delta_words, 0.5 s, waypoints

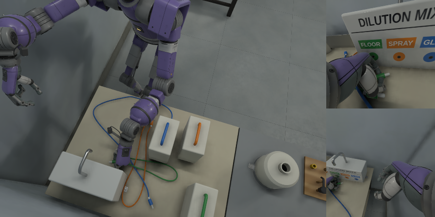R -445 732 363, 37 92 -7, -47 12 -87, 31, tips 15 24 124, 24 70 125, 6 70 125, -10 40 66. L -177 1060 181, -42 90 -10, -16 3 99, 3, tips 18 -33 107, 18 -58 108, 7 -45 62, -10 -43 56. Base. Camera 1840, 5 91 41, 100 -5 0

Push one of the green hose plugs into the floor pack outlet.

R right 0 open 1t500500500i500500500m500500500r500500500 L left 4 up 4 away 2 tipaway 0 close 3t500489495i502511494m500500500r500501500 B500500500
